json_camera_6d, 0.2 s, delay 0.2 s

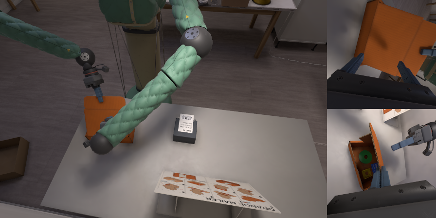R -310 -48 921, 27 93 26, -5 28 -96, 2. L -247 95 890, -11 -14 98, -10 -98 -15, 96. Base. Camera 959, -3 -57 -82
{"right": {"position": [-0.310, -0.048, 0.921], "rotation": [0.961, -0.246, -0.127, -0.055, 0.280, -0.959], "gripper": 0.002}, "left": {"position": [-0.247, 0.095, 0.890], "rotation": [-0.989, 0.118, -0.089, -0.104, -0.983, -0.152], "gripper": 0.096}, "base": [0.000, 0.000, 0.000]}

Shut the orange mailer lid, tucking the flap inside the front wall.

{"right": {"position": [-0.311, -0.048, 0.922], "rotation": [0.960, -0.249, -0.131, -0.058, 0.281, -0.958], "gripper": 0.003}, "left": {"position": [-0.300, 0.127, 0.925], "rotation": [-0.999, -0.022, 0.043, 0.008, -0.957, -0.291], "gripper": 0.093}, "base": [0.000, 0.000, 0.000]}
